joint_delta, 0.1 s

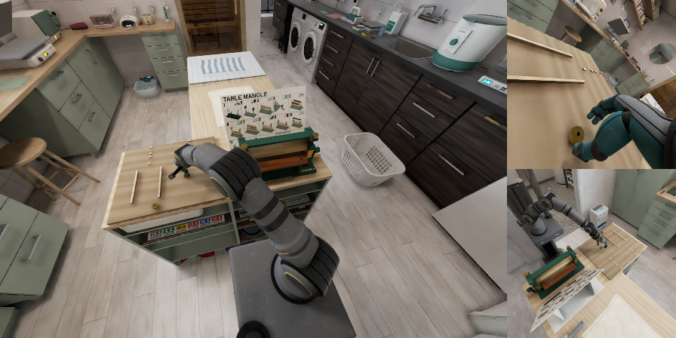R joints -37 47 -5 79 1 17 5, 550 335 53, 0 0 -100, 87 49 0, 44, tips 13 11 104, 18 68 105, 4 68 105. Torso joints 579. Base. Head -13 52. Camera 13 143 684, 60 -14 -79, -23 -97 0

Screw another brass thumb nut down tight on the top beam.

R499509499498500493502497t500503500i500497500m500497500 B500500500 E500500
